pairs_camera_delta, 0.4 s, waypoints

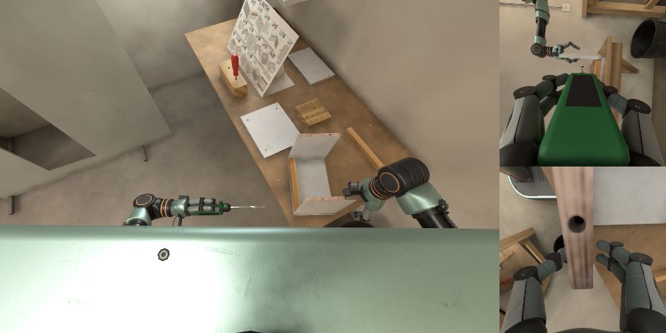R 334 121 668, 0 42 91, -4 -91 42, 40, tips 0 -29 145, 12 28 146, -12 27 147. L -108 140 691, 100 1 0, -1 43 90, 35, tips 0 26 145, 12 -26 146, -12 -26 146. Base. Camera 786, 0 -42 -91

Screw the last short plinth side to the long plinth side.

R: position x=-56 y=+7 z=+10 rotation rx=+0.0 ry=+0.1 rz=+0.0 grip=+1 thumb thumb_x=+0 thumb_y=+1 thumb_z=+0 index index_x=+0 index_y=+1 index_z=+0 middle middle_x=+0 middle_y=+0 middle_z=+0 | L: position x=-1 y=+0 z=+0 rotation rx=+0.0 ry=-0.1 rz=+0.0 grip=-15 thumb thumb_x=+0 thumb_y=-42 thumb_z=-23 index index_x=+0 index_y=+32 index_z=-12 middle middle_x=+0 middle_y=+37 middle_z=-19 | base forward=+0 left=+0 turn_left=+0.0
